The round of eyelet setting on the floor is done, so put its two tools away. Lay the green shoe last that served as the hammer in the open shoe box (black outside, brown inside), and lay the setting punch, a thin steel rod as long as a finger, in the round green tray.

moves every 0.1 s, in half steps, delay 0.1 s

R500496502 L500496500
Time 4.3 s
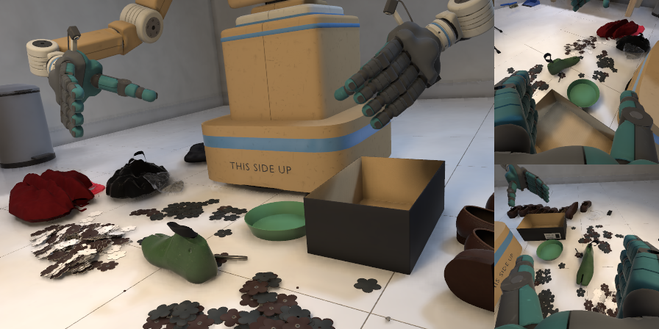C515 R427512468574543448441504419157t500404681i543593684m514593684r486593684l457593684e427462567 L554521453414550499499501600157t500597680i543407683m514407683r486407683l457407683e646438511

R502504502 L502502502
R501522504e499520496 L501518504e497518495
R503540505500500498500e496542497 L501536504500500498500e497530491
R501550504e496552499 L502546502e496540489
R500548500e495548495 L500548500500500500500e491544491
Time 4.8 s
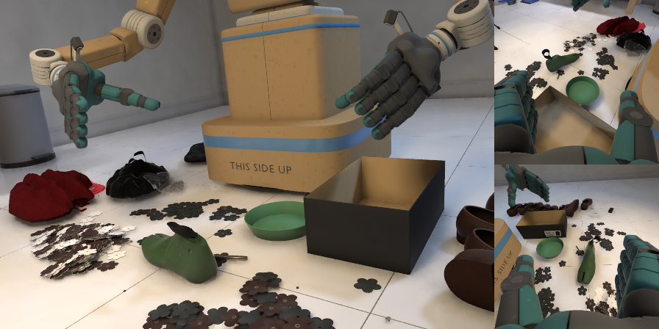C515 R428519469574543448441505419157t500404681i543593684m514593684r486593684l457593684e427467567 L555527454414551499499500600157t500597680i543407683m514407683r486407683l457407683e645441511

R500542500e494546497 L500542500e494540489
R500532500e494546501 L500534500e498532488
R498524498e491546503 L500528500e502526486
R496512497e491540505 L498516498498500502500e504518484
R498496498498500502500e494518501 L496500497
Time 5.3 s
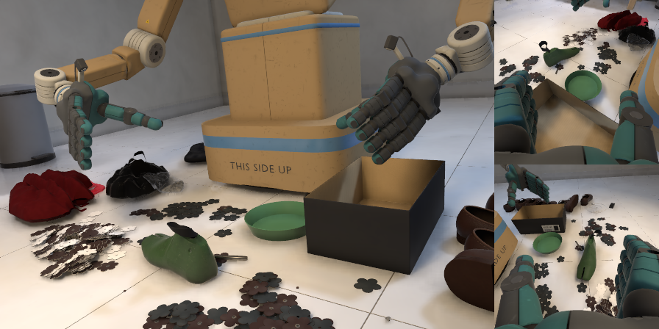C515 R427530469574543448441505419157t500404681i543593684m514593684r486593684l457593684e425480568 L555538453414551499499500600157t500597680i543407683m514407683r486407683l457407683e645450508

hold
hold
hold
hold
L484498496497502495500t500495500i500505500m500505500r500505500l500505500
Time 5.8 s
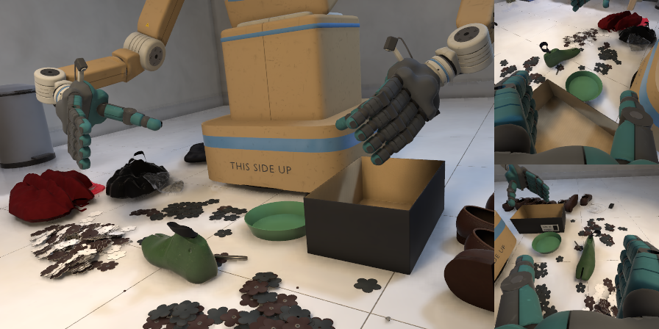C515 R427529468574543448441504419157t500404681i543593684m514593684r486593684l457593684e425483569 L554538453414550499499501600157t500597680i543407683m514407683r486407683l457407683e645450507

L463500488492506489500t500489500i500511500m500511500r500511500l500511500
L442500481488512484500t500488500i500512500m500512500r500512500l500512500
L431502477485514479500t500489500i500511500m500511500r500511500l500511500
L423502474483514477500t500490499i500511500m500511500r500511500l500511500
L421500474481514477500t500490500i500511500m500511500r500511500l500511500
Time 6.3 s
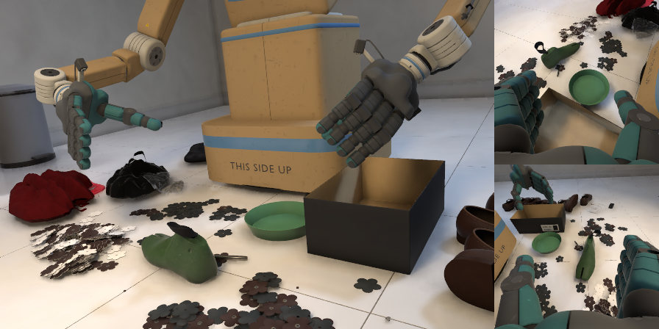C515 R427529468574543448441504419157t500404681i543593684m514593684r486593684l457593684e425483569 L541539449421561501509510599138t500584681i543421684m514421684r486421684l457421684e641456504

L421500474481516477500t500490500i500511500m500511500r500511500l500511500
L419502473481516477500t500490500i500511500m500511500r500511500l500511500
L419502471481514477500t500490500i500511500m500511500r500511500l500511500
L421502472482514475500t500490500i500511500m500511500r500511500l500511500
L421502474482514475500t500490500i500511500m500511500r500511500l500511500
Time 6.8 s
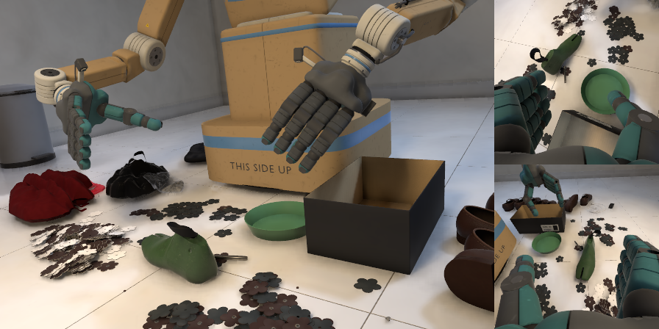C515 R427529468574543448441504419157t500404681i543593684m514593684r486593684l457593684e425483569 L519541441435576499525523594109t500571681i543437684m514437684r486437684l457437684e623475499

L419502475483514477500t500490500i500504500m500504500r500504500l500504500
L419502475483514477500t500490500i500504500m500504500r500504500l500504500
L418504477481516477500t500500499i500501500m500501500r500501500l500501500
L416506479481516477500t500494500i500505500m500505500r500505500l500505500
L418508481481514477500t500498500i500502500m500502500r500502500l500502500
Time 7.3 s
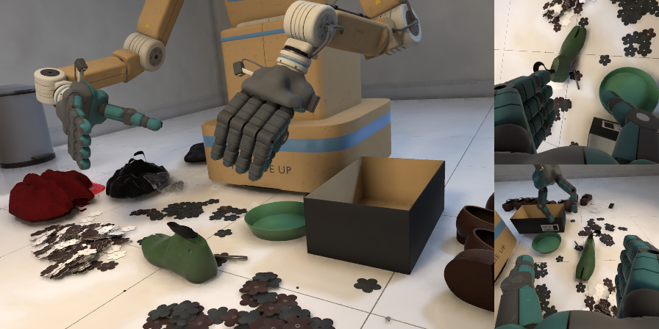C515 R427529468574543448441504419157t500404681i543593684m514593684r486593684l457593684e425483569 L497543434453588493544530585091t500561681i543444684m514444684r486444684l457444684e590491497

L418508483481514477500t500496500
R500496500 L417510487481514477500t500498500i500501500m500501500r500501500l500501500
L416512491481516477500t500492499i500504499m500504499r500504499l500504499
L418516495481516477500t500500499i500500499m500500499r500500499l500500499
L421518500483514477500t500495500i500502500m500502500r500502500l500502500
